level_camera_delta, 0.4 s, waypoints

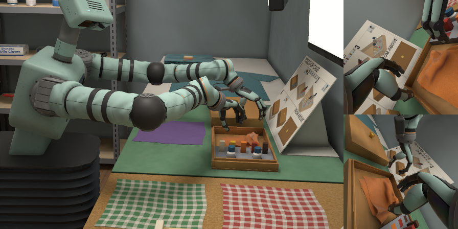R 212 460 1353, 29 95 14, 76 -32 57, 42, tips 13 12 105, 20 66 105, 6 66 105. L 299 469 1466, 18 98 -2, -87 17 45, 45, tips 13 -11 104, 20 -67 105, 5 -69 105. Base. Camera 553, 0 30 95, 100 -1 0

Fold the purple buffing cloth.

R437494561489456513503t500499500i500501500m500502500 L361481581503543506499t500500500m500501500 B500500500
